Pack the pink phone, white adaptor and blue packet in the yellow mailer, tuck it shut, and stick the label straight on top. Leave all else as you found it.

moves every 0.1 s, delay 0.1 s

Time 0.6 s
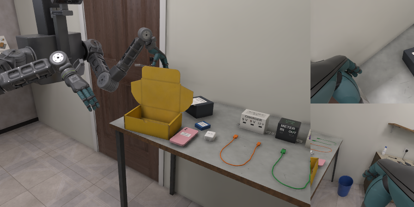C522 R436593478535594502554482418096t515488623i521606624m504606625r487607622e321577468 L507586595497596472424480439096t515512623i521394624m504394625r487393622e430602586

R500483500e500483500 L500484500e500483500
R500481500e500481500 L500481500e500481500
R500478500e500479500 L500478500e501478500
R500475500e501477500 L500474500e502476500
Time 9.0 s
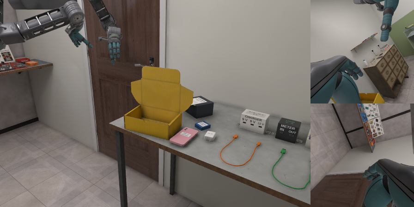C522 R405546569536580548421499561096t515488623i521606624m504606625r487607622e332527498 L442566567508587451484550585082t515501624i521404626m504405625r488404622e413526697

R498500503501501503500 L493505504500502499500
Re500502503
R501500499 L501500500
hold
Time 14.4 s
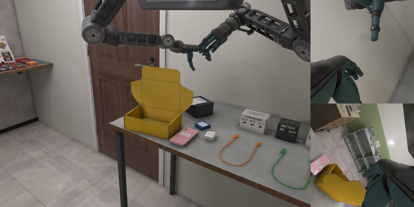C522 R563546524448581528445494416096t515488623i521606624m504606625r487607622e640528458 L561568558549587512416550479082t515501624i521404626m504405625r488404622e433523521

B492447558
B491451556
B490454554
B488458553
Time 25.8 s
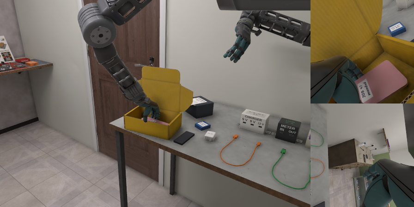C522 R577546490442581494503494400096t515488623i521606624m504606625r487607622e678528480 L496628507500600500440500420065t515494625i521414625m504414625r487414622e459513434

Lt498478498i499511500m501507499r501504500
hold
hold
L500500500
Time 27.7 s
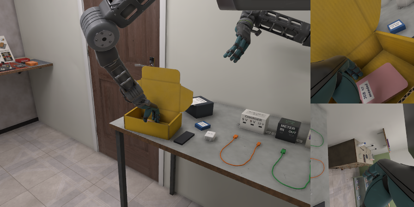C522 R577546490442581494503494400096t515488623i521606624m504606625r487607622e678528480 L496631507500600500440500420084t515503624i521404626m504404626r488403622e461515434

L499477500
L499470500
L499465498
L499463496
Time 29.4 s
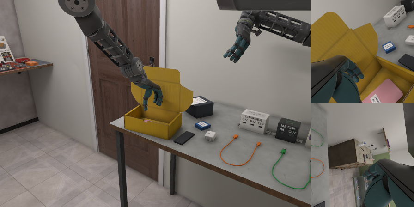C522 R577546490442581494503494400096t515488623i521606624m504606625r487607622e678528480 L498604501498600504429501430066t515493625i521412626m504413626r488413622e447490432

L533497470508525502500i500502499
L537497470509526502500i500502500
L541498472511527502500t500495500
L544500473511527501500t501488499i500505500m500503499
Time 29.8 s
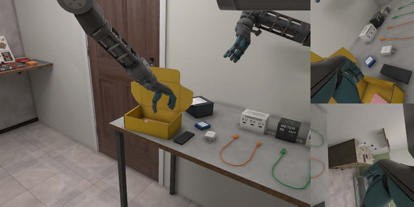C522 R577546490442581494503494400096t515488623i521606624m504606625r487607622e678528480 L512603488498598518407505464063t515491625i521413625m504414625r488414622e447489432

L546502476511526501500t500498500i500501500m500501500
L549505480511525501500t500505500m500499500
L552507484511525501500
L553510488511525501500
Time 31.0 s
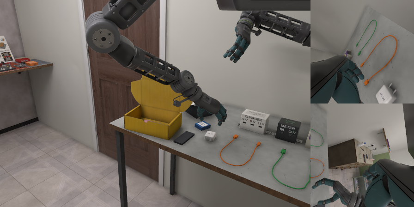C522 R577546490442581494503494400096t515488623i521606624m504606625r487607622e678529481 L560610476522587545411500545062t515491625i521415626m504414625r488414622e463517435

L501514502
L503528506500499500500
L505534509
L504532508
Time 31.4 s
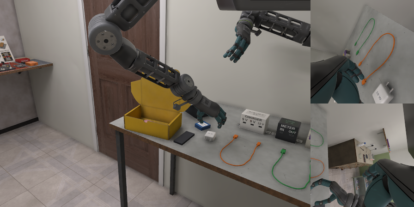C522 R577546490442581494503494400096t515488623i521606624m504606625r487607622e678529481 L560614477522587545411500545062t515491625i521415626m504414625r488414622e465520437

L503527507
L502522505
L502516504
L501513503
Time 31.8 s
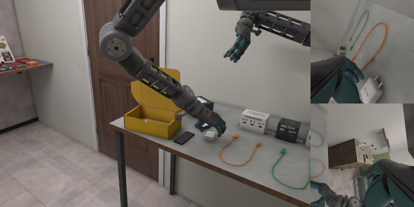C522 R577546490442581494503494400096t515488623i521606624m504606625r487607622e678529481 L562628480522587545410500544062t515491625i521415626m504414625r488414622e471525441

L501507502
hold
hold
Lt500495500i500504500m500506500r500506500
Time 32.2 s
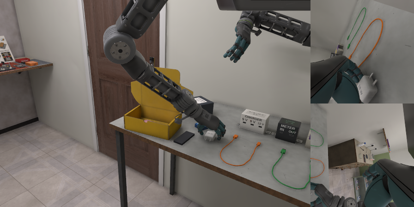C522 R577546490442581494503494400096t515488623i521606624m504606625r487607622e678529481 L562631481522587545410500544062t515491625i521415626m504414625r488414622e473527442

L500500500t500488500i500510500m500512500r500512500
Li500511500m500512500r500512500
Lt500489500i500512500m500512500r500512500
Lt500491500i500506500m500505500r500506500
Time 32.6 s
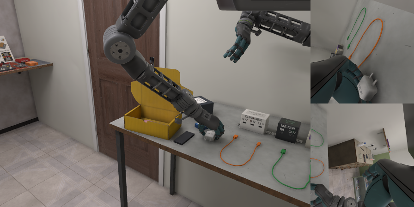C522 R577546490442581494503494400096t515488623i521606624m504606625r487607622e678529481 L562631481522587545410500544040t515481625i521425626m504426625r488426622e473527442

Lt500501500i500504500m500501500r500506500
Lt500493498i500505499m500502499
Lt501484496i500509497m500504498r500503499
Lt502477494i500511497m500506498r500504499
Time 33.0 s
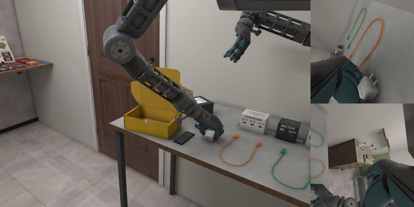C522 R577546490442581494503494400096t515488623i521606624m504606625r487607622e678529481 L562631481522587545410500544036t515480625i521429626m504429625r488432622e473527442

L500495500i500511497
L500490500t501478494i500513497m500507498r500503499
L500487500r500503499
L500485500i499514497m500508498r500501500
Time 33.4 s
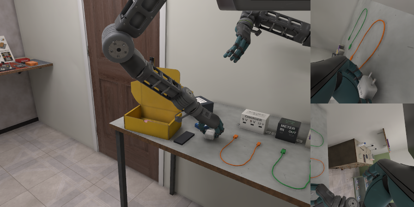C522 R577546490442581494503494400096t515488623i521606624m504606625r487607622e678529481 L562629481522587545410500544035t516478624i521429625m504429625r487434621e472526442

L500478500
L500472500
L500469500
L500471500
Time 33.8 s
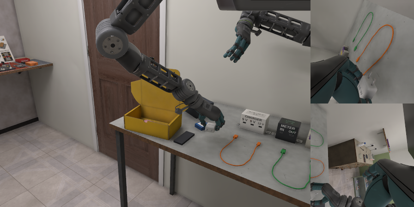C522 R577546490442581494503494400096t515488623i521606624m504606625r487607622e678529481 L562619481522587545410500544034t516478624i521428626m504429625r487435621e468523441

L500481500
L500493500
hold
hold
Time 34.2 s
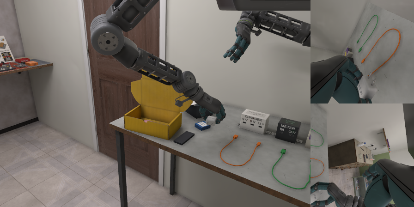C522 R577546490442581494503494400096t515488623i521606624m504606625r487607622e678529481 L562612481522587545410500544034t516478624i521428626m504429626r487435621e465520439

L485494504499495499500
L469487509497489498500t500479495r501501500
L457483512497486497500
L456483514497484497500
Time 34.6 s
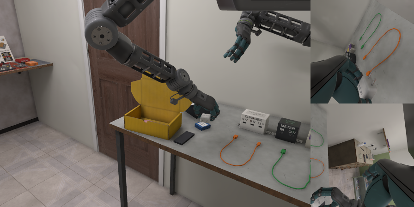C522 R577546490442581494503494400096t515488623i521606624m504606625r487607622e678529480 L556610483520587545407502537034t516478624i521429626m504429626r487435621e461515438

L455484515497483497500
L454486515498483498500
L453488515499483499500
L454490515499482499500
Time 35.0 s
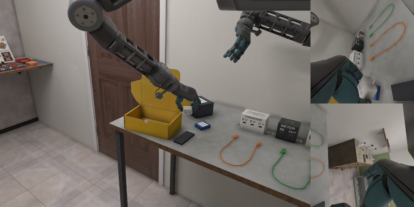C522 R577546491442581494503494400096t515488623i521606624m504606625r487607622e678529480 L534602489511588546401507511035t515479624i521429626m504429625r487435622e452501436

L454492516499482500500
L454494517500482501500
L454496519501481502500
L454498519501481503500
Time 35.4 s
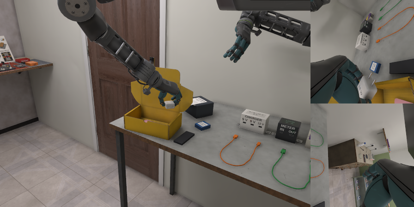C522 R577546491442581494503494400096t515488623i521606624m504606625r487607622e678529480 L514599496499589546401507486035t515479624i521429626m504429625r487435622e449494427

L454500521501482504500
L456503522502482504500
L462506520502484504500
L470506517501487503500
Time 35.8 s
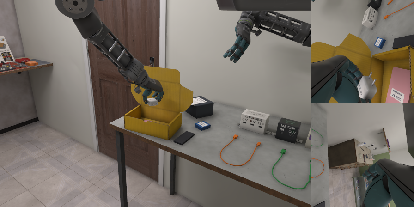C522 R577546490442581494503494400096t515488623i521606624m504606625r487607622e678529480 L495600504482587545408502460035t515479624i521429626m504429625r487435622e448492423

L482503511501492502500
L493501504
hold
L500500500500500501500
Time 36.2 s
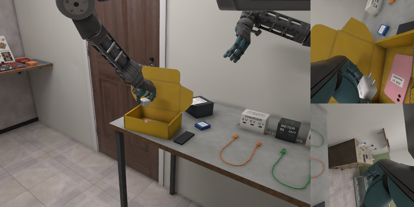C522 R577546490442581494503494400096t515488623i521606624m504606625r487607622e678529481 L488601508476587544413500451035t515479624i521429626m504429625r487435622e448492424

hold
hold
L502515502
L504530505
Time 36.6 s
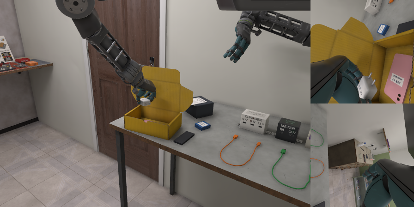C522 R577546490442581494503494400096t515488623i521606624m504606625r487607622e678529481 L488601508475586544413500451035t515479624i521429626m504429625r487435622e448492425

L506536505
L503534504
L500532502
L500529500e522530492
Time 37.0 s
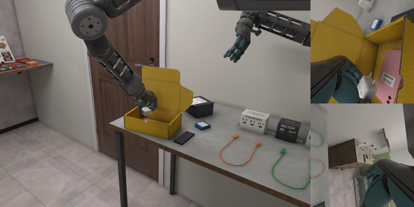C522 R577546490442581494503494400096t515488623i521606624m504606625r487607622e678529481 L489616510475586544413500451035t515479624i521429626m504429625r487435622e455506423

L500523499
L500517500
L500514500
L500511500
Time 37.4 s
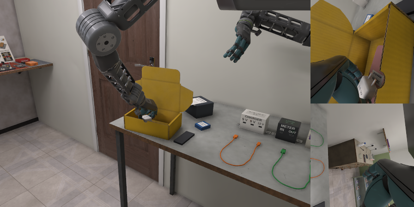C522 R577546490442581494503494400096t515488623i521606624m504606625r487607622e678528481 L489625510475586544413500451035t515479624i521429626m504429625r487435622e463516420

L500506501
hold
hold
Lt500479495m500509497
Lt500484497i500510498m500507498
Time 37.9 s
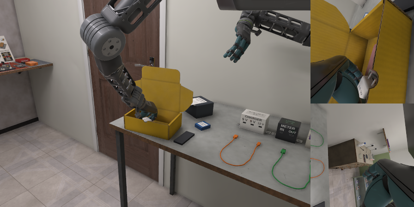C522 R577546490442581494503494400096t515488623i521606624m504606625r487607622e678528480 L489628510475586544413500451035t515479624i521429626m504429625r487435622e466519420

Lt500494499i500503499m500502499r500501500
L500499500t500501500i500499500m500499500r500499500
Lt500503500i500496500m500496500r500496500
L500498500t500504500i500495500m500495500r500495500
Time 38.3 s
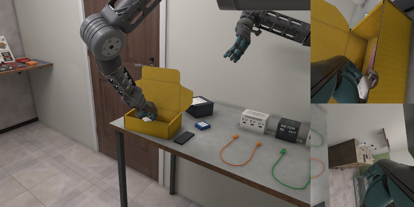C522 R577546490442581494503494400096t515488623i521606624m504606625r487607622e678528480 L490628510475586544413500451037t515480624i521428626m504428626r487435622e466519420

Lt500509500i500490500m500491500r500484500
L499498499t500506500i500493500m500493500r500488500
L500494499r500491500
L500487500m500499500
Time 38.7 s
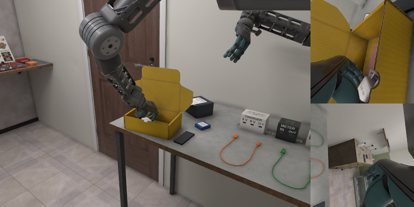C522 R577546490442581494503494400096t515488623i521606624m504606625r487607622e678528480 L490627510475586544413500451051t515487625i521420626m504421626r487423622e465519420

L499477501
L499469500
L498465498
L498464496
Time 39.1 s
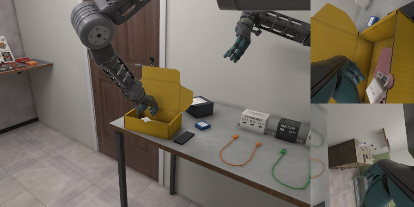C522 R577546490442581494503494400096t515488623i521606624m504606625r487607622e678528480 L489618510475586544413500451055t515488624i521418626m504418626r487418622e458510422

L497463494
L497465493
L498477495
hold
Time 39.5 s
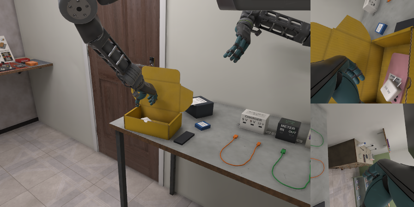C522 R577546490442581494503494400096t515488623i521606624m504606625r487607622e678528480 L488603508475586544413499451055t515488624i521418626m504418626r487418622e449493425

hold
hold
L515500491497503495500t500505500i500494500m500494500r500494500
L532500481493506490500t500512500i500487500m500487500r500487500
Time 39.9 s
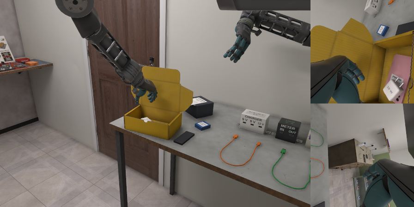C522 R577546490442581494503494400096t515488623i521606624m504606625r487607622e678528480 L488601507475586544413500451055t515488624i521418626m504418626r487418622e448491424

L543499474490509488500
L542496476488510488500
L535494479489508491500
L528494484490506494500
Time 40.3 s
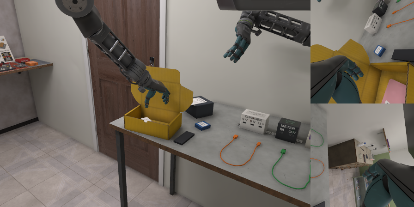C522 R577546490442581494503494400096t515488623i521606624m504606625r487607622e678528480 L504600498494594534408508461078t515499624i521406626m504406626r487406622e448490426

L523495487491505497500
L519495491492505498500e498492523
L518494491493505499500e499493519
L519494490493504500500e500496516
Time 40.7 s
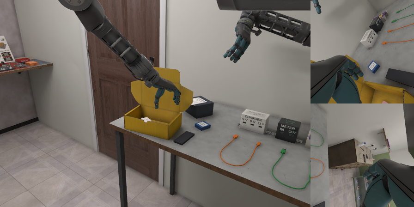C522 R577546491442581494503494400096t515488623i521606624m504606625r487607622e678528480 L515598492502598522406509467080t515500624i521406626m504406626r487405622e446487435

L521494491492504501500
L526492491491504503500
L531491491490505506500
L535492493492503511500
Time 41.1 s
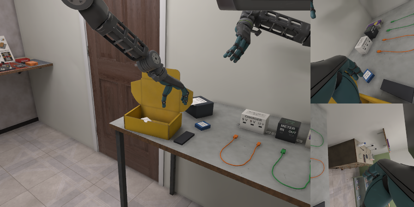C522 R577546490442581494503494400096t515488623i521606624m504606625r487607622e678529480 L524596487501599511404504473080t515500624i521406626m504406626r487405622e446487440

L538495498495500514500e515536508
L540501506502496516500
L539507513509493515500
L537513518515491511500
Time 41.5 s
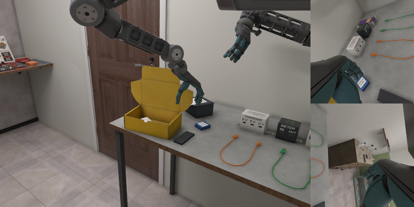C522 R577546490442581494503494400096t515488623i521606624m504606625r487607622e678529481 L538594486483598504405484474080t515500624i521406626m504405626r487405622e453501444

L535519521519490507500
L534526522522490502500
L533529521522491497500
L528529518520493495500
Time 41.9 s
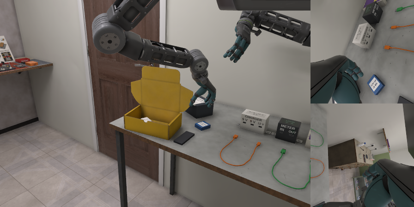C522 R577546491442581494503494400096t515488623i521606624m504606625r487607622e678528481 L553601496470592524412483456080t515500624i521406626m504405626r487405622e467521442

L522526514516495494500
L512516507509498496500
hold
L498501500501501500500
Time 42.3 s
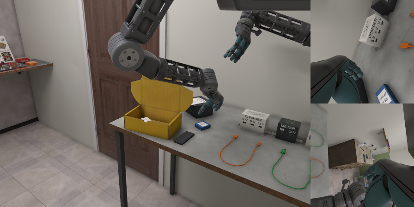C522 R577546490442581493503494400096t515488623i521606624m504606625r487607622e678528481 L563611502473587541416499446080t515500624i521406626m504405626r487405622e479532435

hold
hold
L497515504e503502504
L495529507e508505505
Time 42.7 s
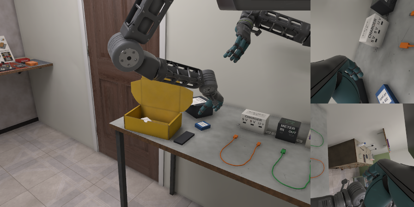C522 R577546490442581494503494400096t515488623i521606624m504606625r487607622e678529480 L562611502474587542415500447080t515500624i521406626m504405626r487405622e479532435

L494534508
L495532507
L495528506
L496522505
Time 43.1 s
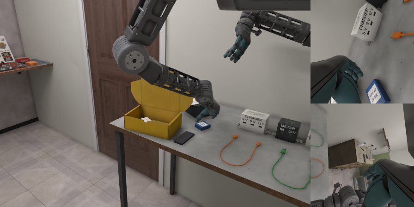C522 R577546490442581494503494400096t515488623i521606624m504606625r487607622e678529480 L560623505473587542415500447080t515500624i521406626m504405626r487405622e484535436

L497517503
L498513502
L500507501
hold
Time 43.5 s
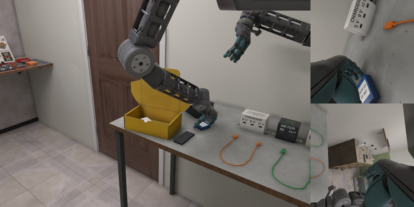C522 R577546490442581494503494400096t515488623i521606624m504606625r487607622e678529481 L559631507474587542415500447080t515500624i521406626m504405626r487405622e487537436

L499501500
hold
Lt500494500i500505500m500505500r500505500
Lt500488500i500511500m500512500r500512500
Lt500488500i500512500m500512500r500512500
